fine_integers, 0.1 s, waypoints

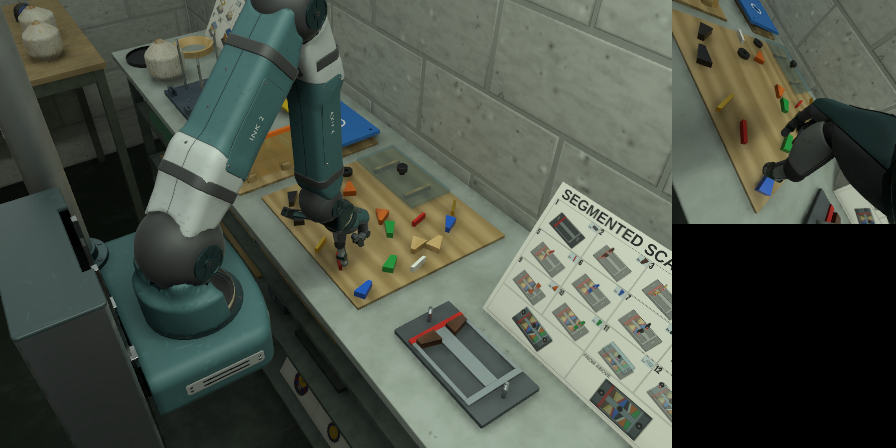R 430 163 89, 2 -5 -100, 90 44 -1, 33, tips 15 14 124, 16 79 125, 6 44 74. Base. Camera -55 -600 939, 38 65 -65, 86 -52 -2
43009,16292,8898,16384,26311,-548,3251,1519,1400,12420,1551,7949,12530,613,4353,7411,0,0,0

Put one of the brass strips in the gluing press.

42347,20365,8905,15509,26990,-390,3301,1452,1385,12425,1456,7994,12529,615,4355,7422,-1,1,6
